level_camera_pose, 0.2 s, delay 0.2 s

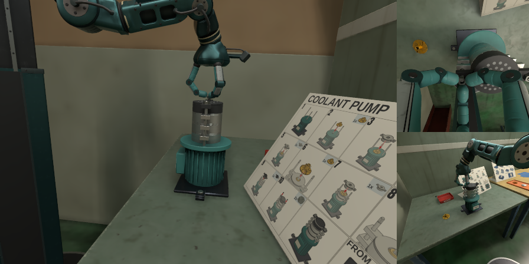R 33 55 649, 0 100 0, -62 0 -79, 13, tips 0 -17 134, 12 7 133, -12 7 134. Base. Camera 287, 1 23 97, 100 -5 0
R508514412500600500438500421013t500500500i500500500m500500500 B500500500

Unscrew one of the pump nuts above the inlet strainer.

R508514412500600500439500421018t500499502i503502503m497502503
